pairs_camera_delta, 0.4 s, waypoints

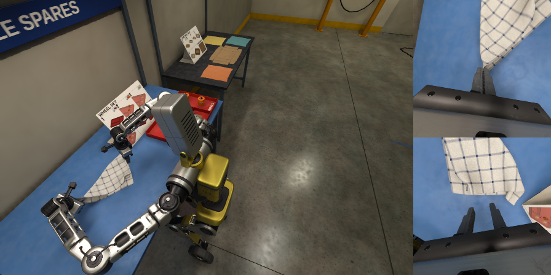R -459 122 1087, -13 66 74, -69 -59 42, 34. L -636 317 954, -15 19 97, 87 49 4, 2. Base. Camera 1005, 0 -68 -74

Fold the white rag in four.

R: position x=+12 y=+57 z=-36 rotation rx=-0.1 ry=+11.2 rz=+5.3 | L: position x=+0 y=+0 z=+0 grip=+2 | base forward=+0 left=+0 turn_left=+0.0
